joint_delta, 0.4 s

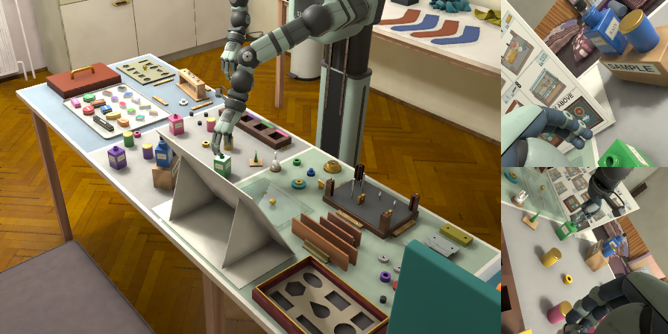R joints 141 -4 17 132 -4 32 -19, 434 -56 159, 9 4 -100, 86 50 10, 5, tips 13 30 105, 20 47 105, 5 48 105, -8 35 50. L joints 100 14 44 58 45 6 -16, 680 216 95, 0 1 -100, -93 -37 0, 52, tips 13 -7 105, 20 -72 106, 5 -72 105, -8 -34 55. Torso joints 744. Base. Camera 1495 1325 942, -53 -64 -56, -77 64 0

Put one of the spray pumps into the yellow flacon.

R476465506485528507527495t501506499i499499500m501497499r500500500 L500499500499500499500499t500500500i500500500m500501500r500500500 B500500500
